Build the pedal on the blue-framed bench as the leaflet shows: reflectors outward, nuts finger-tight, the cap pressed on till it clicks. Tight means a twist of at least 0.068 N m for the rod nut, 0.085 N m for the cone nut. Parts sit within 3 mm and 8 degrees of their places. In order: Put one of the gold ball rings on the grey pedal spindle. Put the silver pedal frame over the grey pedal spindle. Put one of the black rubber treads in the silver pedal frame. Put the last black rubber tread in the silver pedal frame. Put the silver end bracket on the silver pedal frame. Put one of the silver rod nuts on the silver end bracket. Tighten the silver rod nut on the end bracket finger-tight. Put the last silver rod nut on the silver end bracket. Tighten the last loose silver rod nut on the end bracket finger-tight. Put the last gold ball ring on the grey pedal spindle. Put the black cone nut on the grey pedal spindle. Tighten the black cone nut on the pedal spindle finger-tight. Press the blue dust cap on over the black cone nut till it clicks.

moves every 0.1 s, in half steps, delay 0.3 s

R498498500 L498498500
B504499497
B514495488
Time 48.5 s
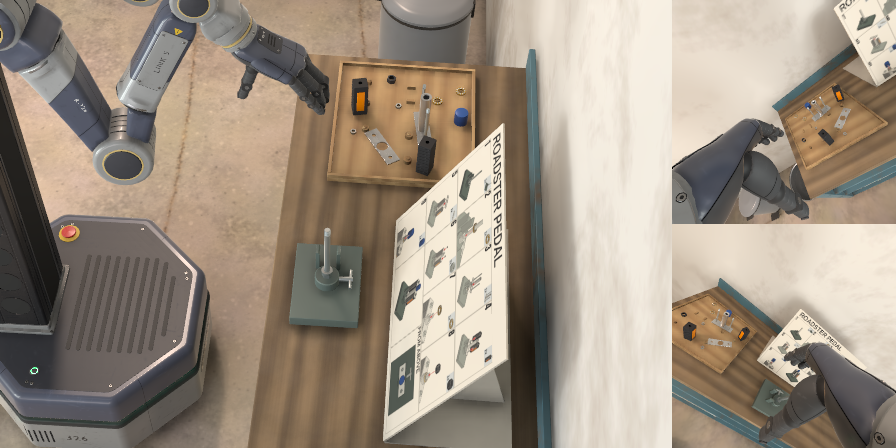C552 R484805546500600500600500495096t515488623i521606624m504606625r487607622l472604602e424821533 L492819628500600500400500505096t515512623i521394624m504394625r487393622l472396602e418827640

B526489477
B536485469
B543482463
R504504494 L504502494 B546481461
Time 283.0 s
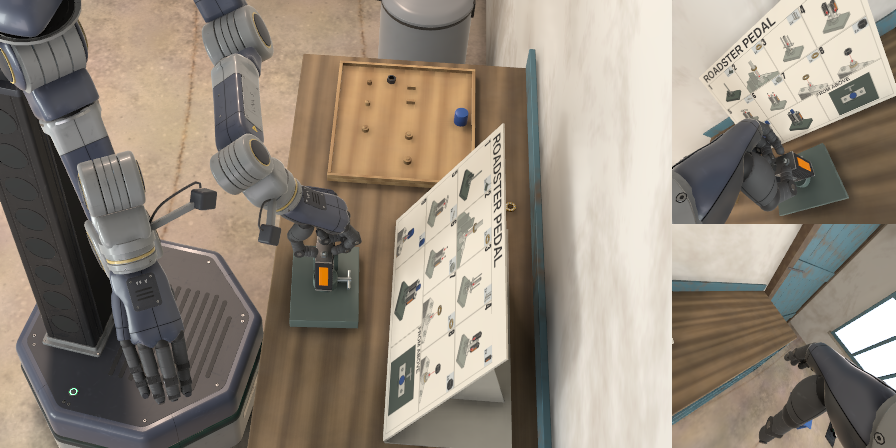C552 R452805433500600500536500407096t515488623i521606624m504606625r487607622l472604602e429821489 L501850504500600498401500486009t517470606i518436608m506456574r490460566l478461559e465809579

L498428502
L498436502
L498460502
hold
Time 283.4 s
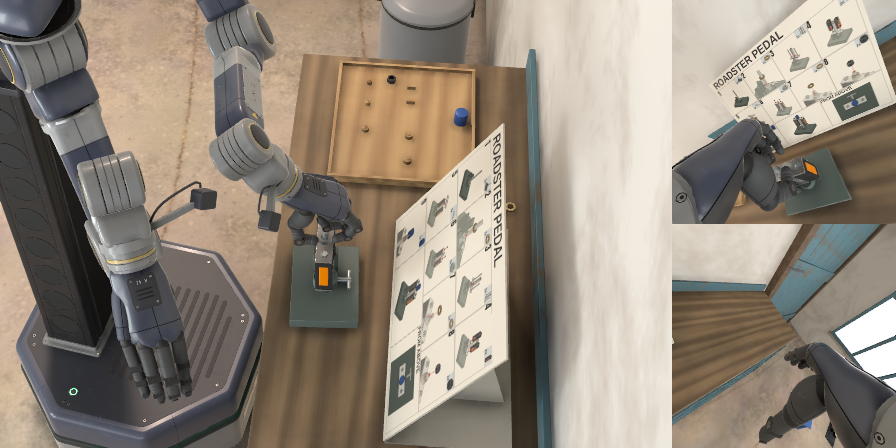C552 R452805433500600500536500407096t515488623i521606624m504606625r487607622l472604602e429821489 L501841504500600498401500487010t517471606i518436608m506456574r490460566l479461559e466808578

hold
hold
Lt504498501i499496502m500500501
L498498502t525486502i498478509m499498517r500501504l500500501
Lt542469495i500448506m497474544r498491534l499500516
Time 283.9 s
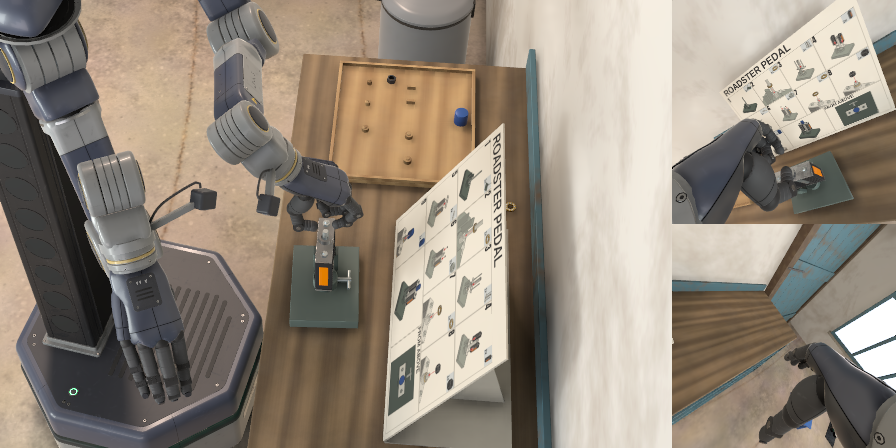C552 R452805433500600500536500407096t515488623i521606624m504606625r487607622l472604602e429821489 L501834504500600498401500487010t517471606i518436608m506456574r490460566l479461559e467805576

Lt543453482i506438495m497422544r494449553l492480540
Lt522446470i507447480m499395508r493405531l483438537
Lt498454471i509472482r494412501l479423511
Li506489491r499450482l487442488
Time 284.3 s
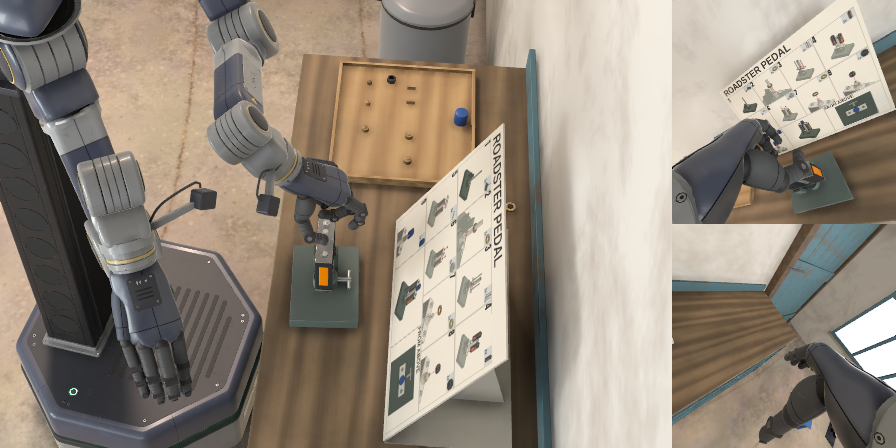C552 R452805433500600500536500407096t515488623i521606624m504606625r487607622l472604602e429821489 L501834504500600498401500487015t552451607i516398618m504445608r490459589l479462570e467805576

Lt491489494i504499500m501493494l497479489
Lt496503505i502507507m500519514r501506504l500496497
Lt493512514i502515513m500577519r503554517l502517511
Lt484517517i502525518m501606481r506594490l512561507
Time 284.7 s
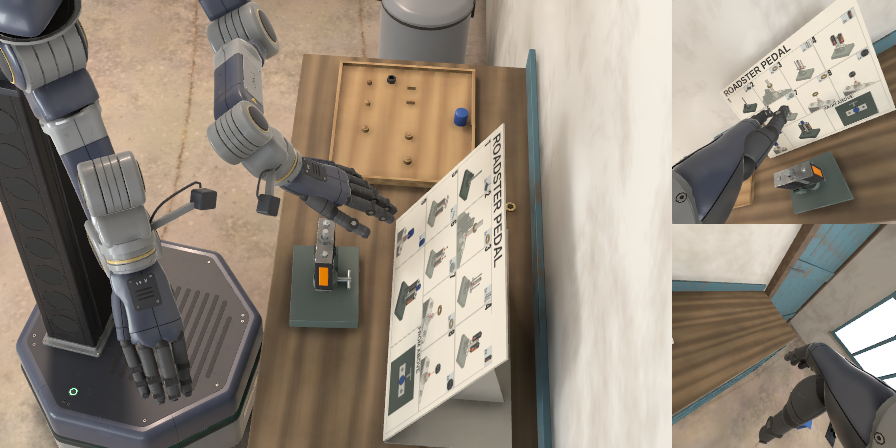C552 R452805433500600500536500407096t515488623i521606624m504606625r487607622l472604602e429821489 L501834504500600498401500487030t559398575i527358599m504349604r483362604l459383591e467805576

Lt476516512i501522514m501583444r506585450l518577475
Lt477510506i501513508m501535447r503543440l514555453
Li500505502l508518459
Lt492507496i500505502m500500493l503501485
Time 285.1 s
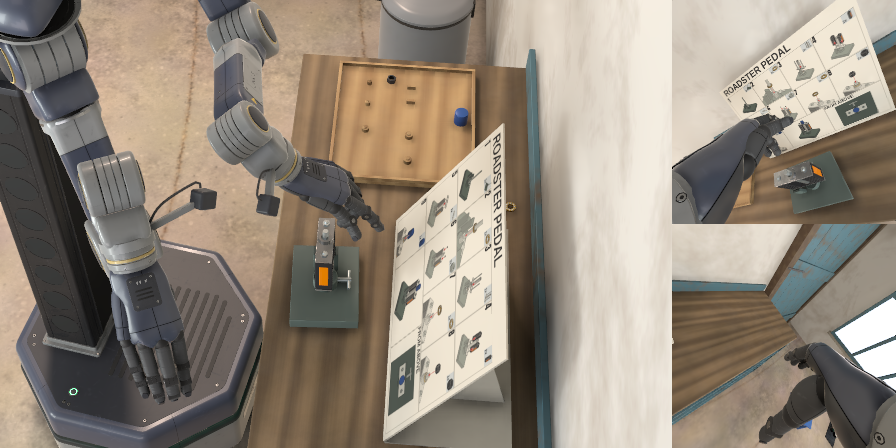C552 R452805433500600500536500407096t515488623i521606624m504606625r487607622l472604602e429821489 L501834504500600498401500487000t548415594i529382617m505456592r489455596l470445597e467805576

Lm500499495r500500497l501499495
L499500520500504500500l501500498
L499500552500510500500t500502500m500499498
L498500580500516500500l500500499e510546574
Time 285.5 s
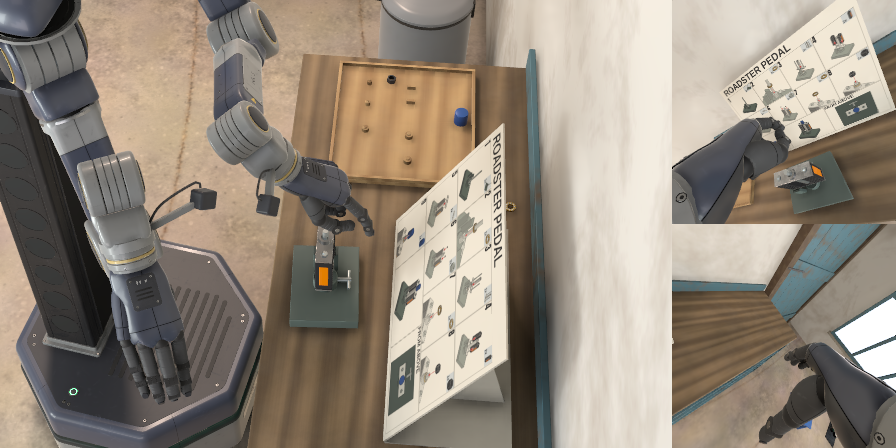C552 R452805433500600500536500407096t515488623i521606624m504606625r487607622l472604602e429821489 L501834504500600498401500487000t533419594i529389620m505461567r490462560l478463557e467805576

L499502598500520500500
L500502606502522500500
L498502606502522502500
L504506604502522502500
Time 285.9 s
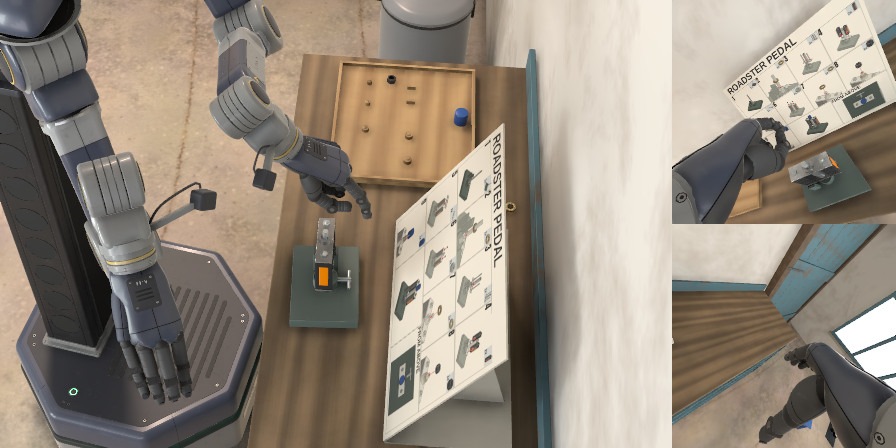C552 R452805433500600500536500407096t515488623i521606624m504606625r487607622l472604602e429821489 L501834519500600498400500498000t533421594i529390621m505460564r490463559l478463555e468815592

L512510602502524500500
L523514599502526500500
L537520594504526502500
L553528583504526502500
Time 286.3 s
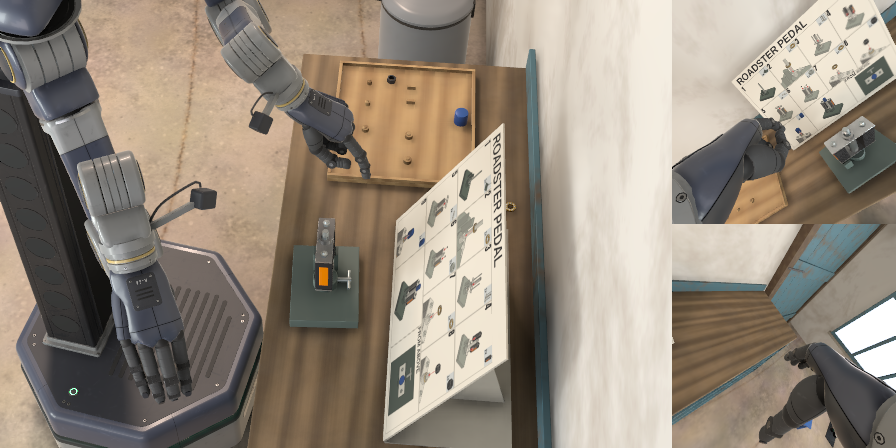C552 R452805433500600500536500407096t515488623i521606624m504606625r487607622l472604602e429821489 L502835542500600499401500516000t533422594i529390621m505460564r490463559l478463555e459825612

L564534571502526502500
L575538558502526504500
L583542548502524504500
L586542539502522502500
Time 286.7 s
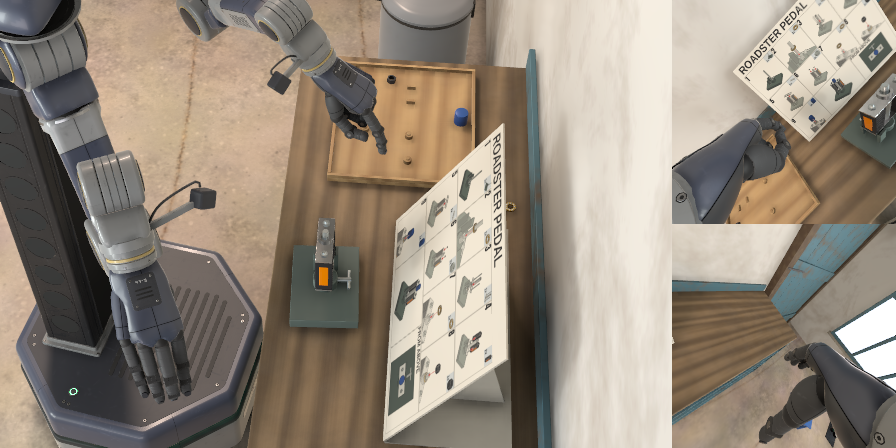C552 R452805433500600500536500407096t515488623i521606624m504606625r487607622l472604602e429821489 L513841561498600501407498536000t533422594i529390621m505460564r490463559l478463555e448829622

L588542531502522502500
L590544525502518502500e563480515
L589546519500514502500
L591544509500510502500
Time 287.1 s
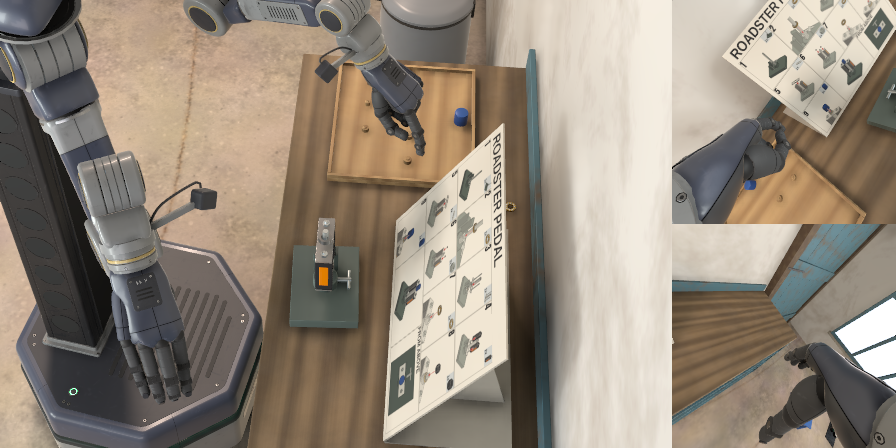C552 R452805433500600500536500407096t515488623i521606624m504606625r487607622l472604602e429821489 L530850569495600503413495550000t533422594i529390621m505460564r490463559l478463555e452828624

L590544495500506500500
L582542490
L569540486
L553538487
